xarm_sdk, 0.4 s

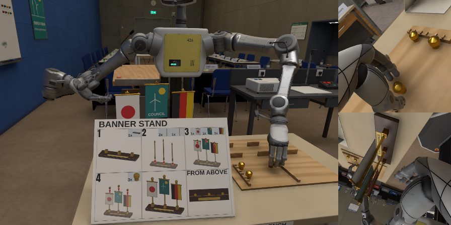R 407 -427 293, 23 91 33, -10 36 -93, 104, tips 9 -10 133, 25 112 135, 7 113 135, -11 113 131. L 710 262 41, 0 0 -100, -92 38 0, 41, tips 14 -22 134, 25 -80 135, 6 -80 135, -12 -80 131. Base. Camera 1481 -293 509, -94 15 -31, 15 99 2
right.set_servo_cartesian([406.9, -427.1, 293.0, -70.2, 10.3, -10.4])
right.set_gripper_position(850)
right.move_thumb(8.8, -10.0, 133.1)
right.move_index(24.9, 112.3, 134.9)
right.move_middle(6.5, 112.7, 135.3)
right.move_ring(-11.4, 113.1, 131.3)
left.set_servo_cartesian([710.1, 261.8, 40.7, -179.9, -0.1, -112.4])
left.set_gripper_position(339)
left.move_thumb(13.9, -22.0, 133.9)
left.move_index(24.9, -79.7, 135.3)
left.move_middle(6.2, -79.7, 135.3)
left.move_ring(-11.7, -80.0, 131.0)
base.move(0.0, 0.0, 0.0)

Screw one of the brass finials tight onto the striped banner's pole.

right.set_servo_cartesian([406.8, -427.1, 293.0, -70.2, 10.3, -10.4])
left.set_servo_cartesian([709.6, 261.8, 33.4, -179.8, -0.1, -112.4])
left.set_gripper_position(331)
left.move_thumb(14.0, -23.5, 133.9)
left.move_index(24.9, -78.2, 135.3)
left.move_middle(6.2, -78.2, 135.3)
left.move_ring(-11.7, -78.5, 131.0)
